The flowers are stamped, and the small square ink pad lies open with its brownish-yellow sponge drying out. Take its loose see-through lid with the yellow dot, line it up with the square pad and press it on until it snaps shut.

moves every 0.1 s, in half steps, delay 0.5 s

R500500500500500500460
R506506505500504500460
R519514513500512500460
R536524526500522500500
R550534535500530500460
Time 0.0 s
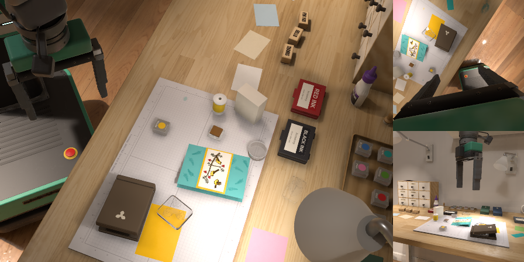C557 R453652360500600500410500457110e391554423

R560544541500536500460
R565550544500538500466
R568554545499540498500
R566560546500540497500
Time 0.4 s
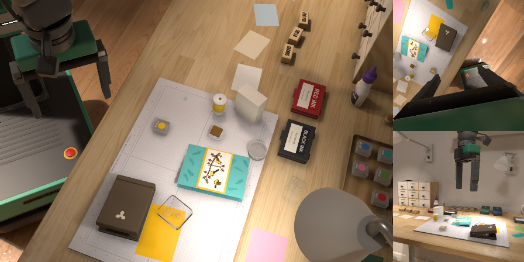C557 R456654362500600500408500462103e392555423

R566566546500540497500
R566572546500540497500
R565582544499538498500
R560590541499534498500
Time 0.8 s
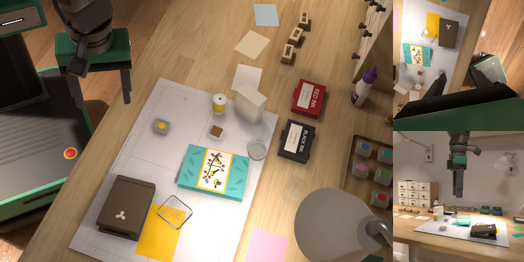C557 R468663370499600500401499486067e399558422

R548594535502528499500
R536592526500522497500
R522578513500514497500
R512560506
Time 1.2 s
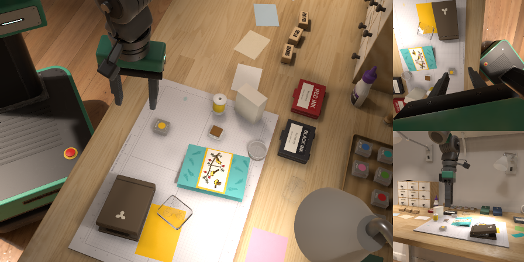C557 R481676379499600500401499514056e409564422

R504536502
R500516500
hold
hold
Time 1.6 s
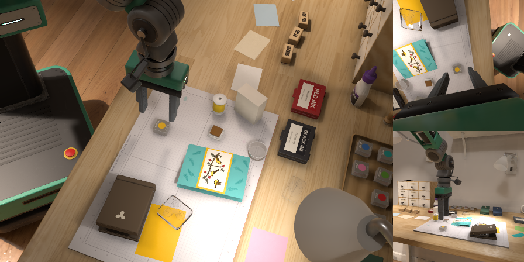C557 R490694385499600500405499532056e420574420

hold
R500508500
R500518500500500500494
R500526500
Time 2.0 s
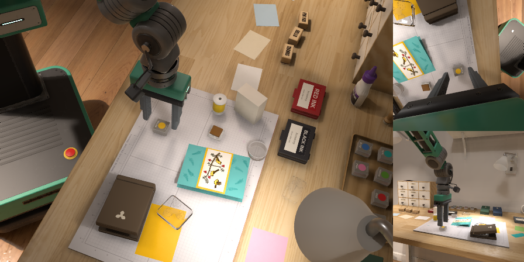C557 R491701386500600500406500533056e423579420

R500528500500500500488
R500524500
R500520500
R500510500
hold
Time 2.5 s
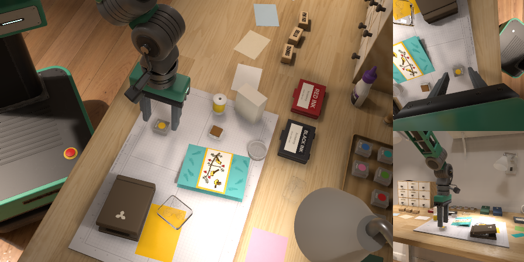C557 R491702386500600500406500533056e423580419

hold
R500500500500500500476
hold
hold
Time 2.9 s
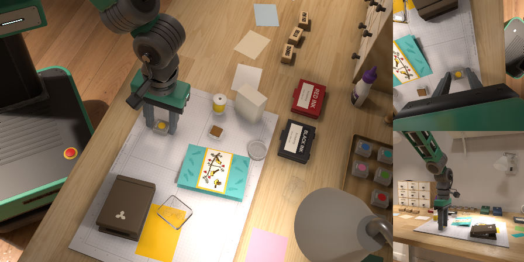C557 R491707386500600500406500533044e425582418

hold
hold
hold
hold
hold
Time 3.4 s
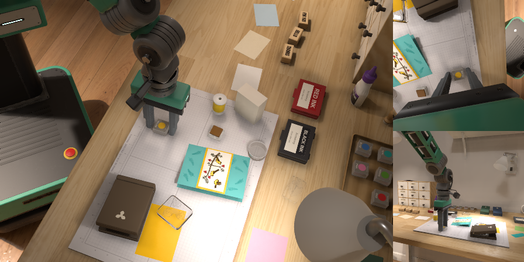C557 R491708386500600500406500533039e425583418

R500488500
R500472500
R512454499500502500500
R526448498500504500500
R554456495500506500500
R575468494500508500500
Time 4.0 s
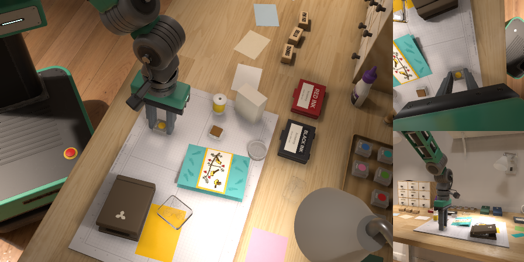C557 R491708386500600500406500533031e425583418

R590484494500508500500
R592492494500508500500
R584500496500508500500
R572504494499508498500
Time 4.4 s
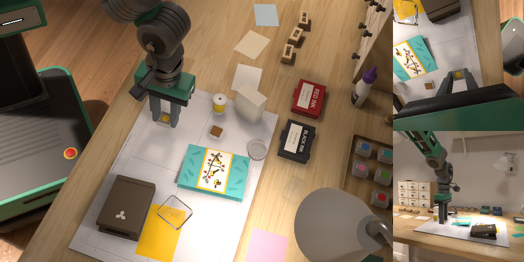C557 R494699386500600500406500535031e424580419

R554506495
R536506496
R519504499
R507502500500502500500
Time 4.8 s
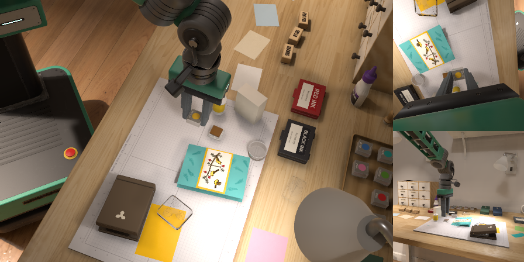C557 R511695384499600500408499540031e431591419

hold
hold
hold
R499508498
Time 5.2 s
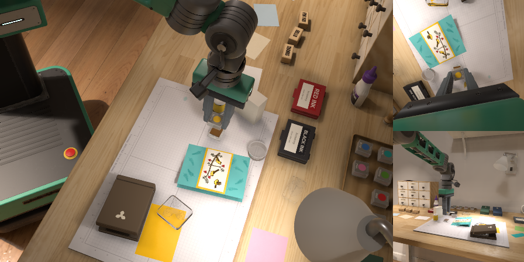C557 R521697384500600500409500542031e438605418

R499518498
R500526500
R500528500
R498526501
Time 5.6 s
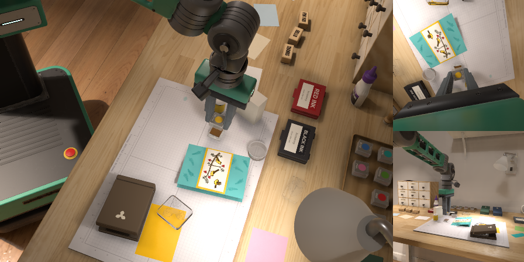C557 R522697384500600500410500543031e438607418

R500522500
R500516500
R500516500
R500514500
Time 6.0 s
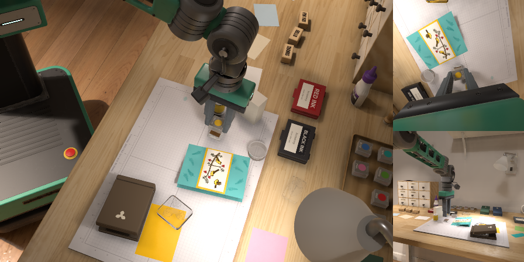C557 R522700384500600500410500543031e439609418

R500514500
R500512500
R500514500
R500518500
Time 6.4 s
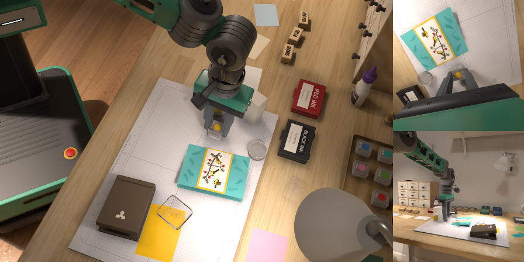C557 R522705384500600500410500543031e439611418

R500522500
hold
hold
R497512500
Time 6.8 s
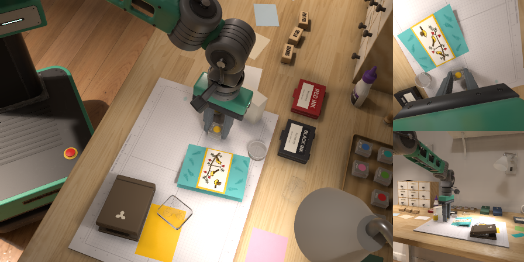C557 R522706384500600500410500543031e439613418

R497502500
R497494500500500500500
R497490500
R500488500
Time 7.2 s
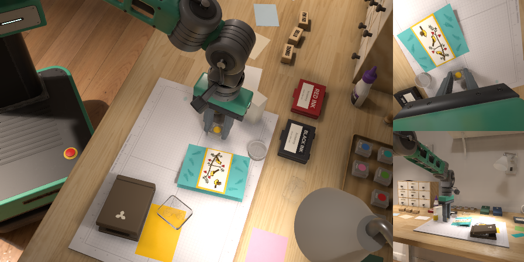C557 R522707384500600500410500543031e439614418

hold
hold
hold
R500504500
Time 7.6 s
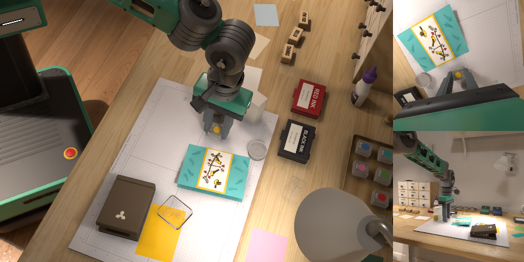C557 R522706384500600500410500543031e439612418

R500508500
R500510500
R500506500500500500515
R500502500500500500511
hold
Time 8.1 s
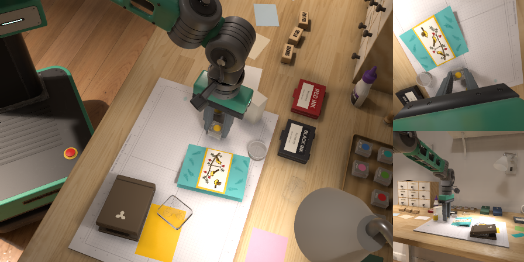C557 R522705384500600500410500543031e439611418

hold
hold
hold
R500498500500500500508
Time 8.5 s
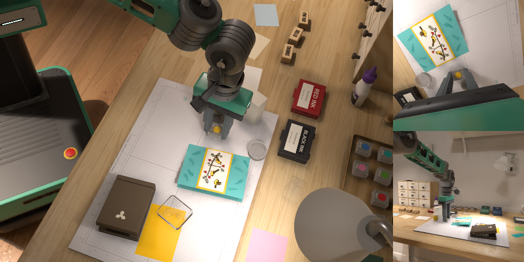C557 R522707384500600500410500543031e439612418

R500482500
R497462500
R494436502
R483420507
R466416518
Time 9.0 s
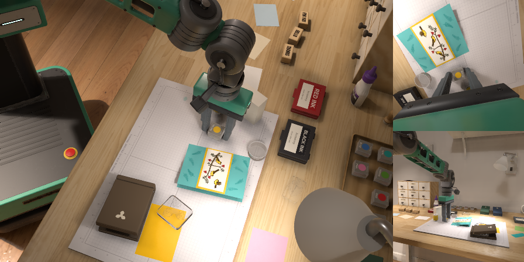C557 R522707384500600500410500543042e439613418

R446428525
R443450527
R452470523
R472490513
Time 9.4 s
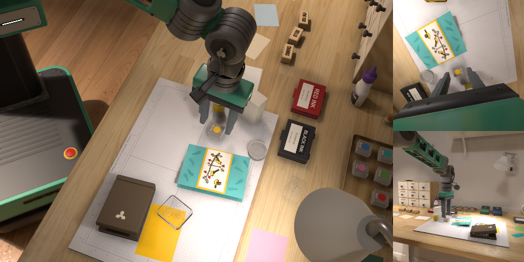C557 R521698384500600500410500543050e438607418

R489496505
hold
hold
hold
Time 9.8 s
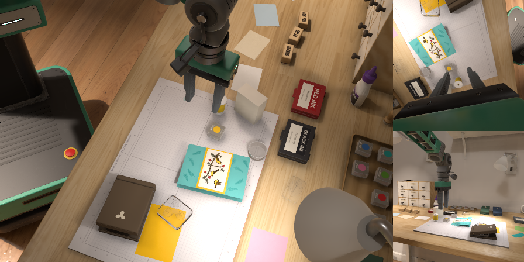C557 R512685388501600499410501543050e431587421

hold
hold
hold
hold
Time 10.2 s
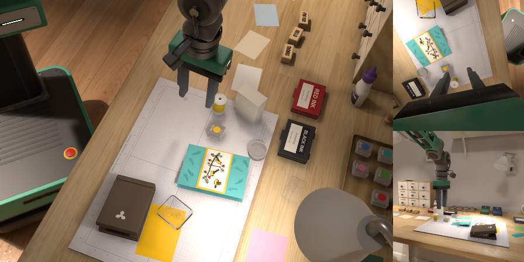C557 R509684390500600500410500543050e428583422

hold
hold
hold
hold
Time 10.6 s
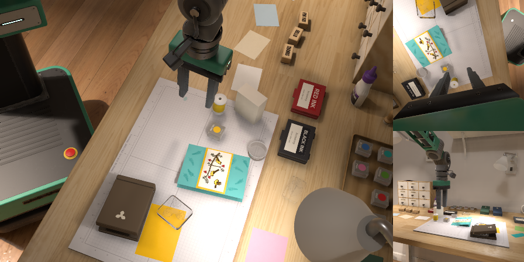C557 R509684390500600500410500543050e429583422

hold
hold
hold
hold
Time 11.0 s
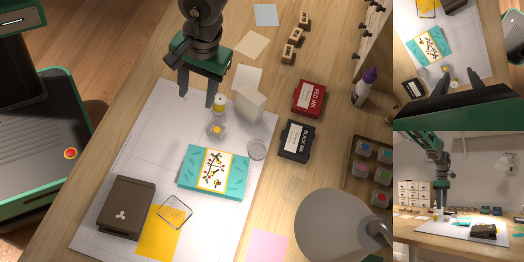C557 R509684390500600500410500543050e429583422

done
